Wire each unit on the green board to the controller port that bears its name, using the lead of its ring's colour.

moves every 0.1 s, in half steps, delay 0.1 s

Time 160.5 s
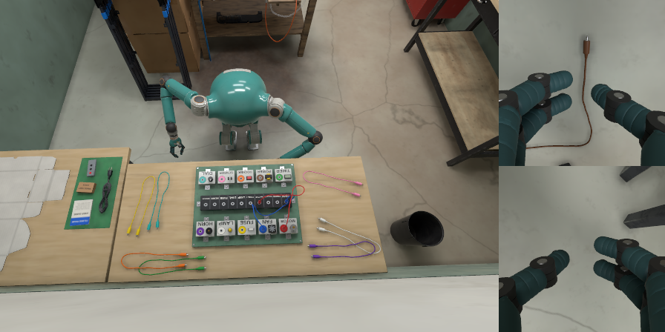C568 R359906439502590456428471437021t500480646i512519647m488518646e354817530 L545943412500600499542500591018t500518645i512483646m488483647e601845441

L503574503t500502500
L503580503500498500500
L501582504
L501578504
L501576504e468540500
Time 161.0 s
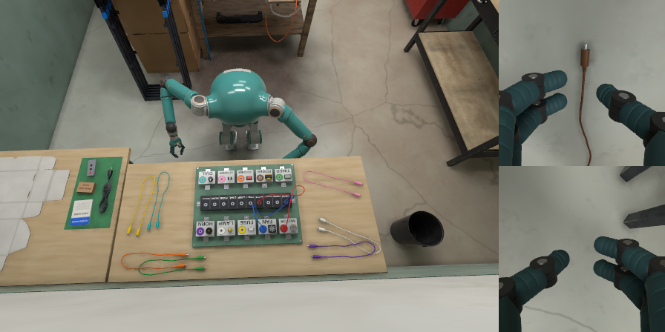C568 R359906439502590456428471437021t500480646i512519647m488518646e354817530 L545961413500600500541500591026t500522646i512479647m488479647e594857442

L501566504
L500550500500498500500
L501528502
hold
hold
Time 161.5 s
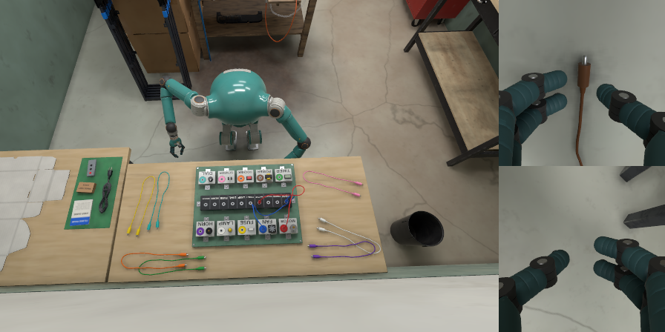C568 R359906439502590456428471437021t500480646i512519647m488518646e354817530 L545978414500600501540499592026t500522646i512479647m488479647e587865443

hold
L501516502t500498500i500503500m500502500
L499532504t500496499i500503499m500503499
L499534504t500498500i500502500m500502500
L500526500t500494498i500504499m500504499
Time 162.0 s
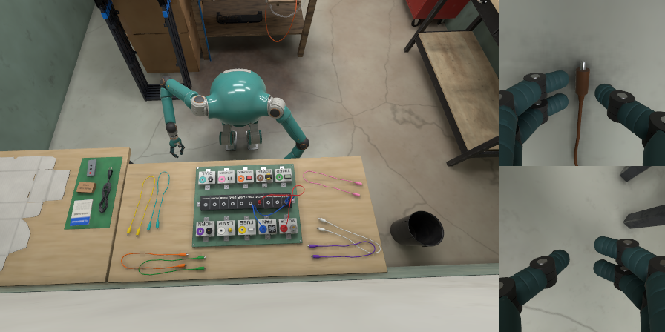C568 R359906439502590456428471437021t500480646i512519647m488518646e354817530 L545983415500600500540499592022t500520645i512481646m488481646e585868443

L500522500t500501500i500500501m500501500
L500520500t500501500
L500512500
L501508502500502500500t500497501i500502501m500502501
Li500503501m500503501
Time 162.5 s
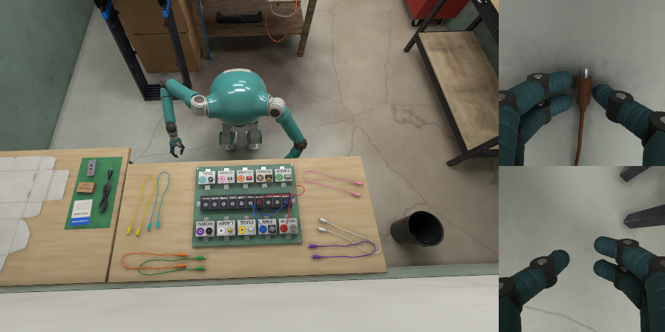C568 R359906439502590456428471437021t500480646i512519647m488518646e354817530 L545986414500600500540500592018t500519645i512484646m488484646e582870443

Lm500503501
L501510504500500500500t500495500i500505500m500505500
Lt500494500i500506500m500505500
Lm500506500
Lt500494500i500506500m500506500
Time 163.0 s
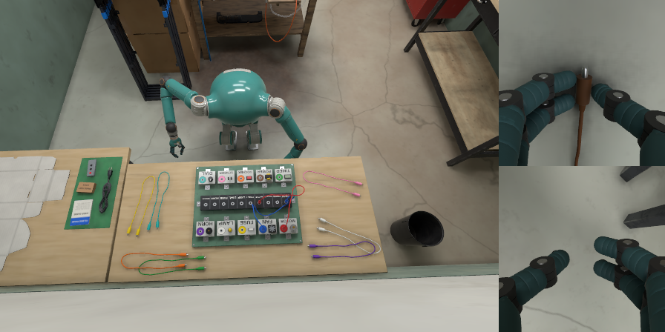C568 R359906439502590456428471437021t500480646i512519647m488518646e354817530 L545986415500600500541499591013t500517646i512488647m488487647e582870443

Lt500498499i500501499m500506499
Lm500507499
Lt500494498i500504499m500504499
Lt500487495i500508497m500507497
Lt500481493i500512496m500510496
